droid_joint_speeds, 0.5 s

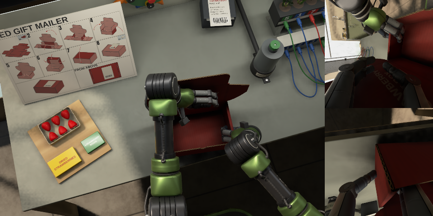R joints -26 -7 107 -38 -93 -58, 477 -110 836, 44 17 -88, -3 98 17, 4, tips 0 -11 144, 12 10 146, -12 9 147. L joints -13 23 86 19 -108 -82, 552 -48 971, -16 -83 -53, 10 53 -84, 17, tips 0 17 146, 12 -16 147, -12 -16 147. Torso joints 658. Base. Camera 217 198 2168, 29 -8 -95, -27 -96 0

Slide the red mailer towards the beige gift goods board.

[0.00, -0.03, 0.04, 0.00, 0.00, 0.00, 1.00, 0.000, 0.000, 0.000, 0.000, 0.000, 0.000, 0.000, 0.000, 0.000, -0.02, -0.02, 0.05, -0.01, -0.02, 0.02, 0.87, 0.000, 0.000, 0.000, 0.000, 0.000, 0.000, 0.000, 0.000, 0.000, 0.000, 0.175, 0.164, 0.000]
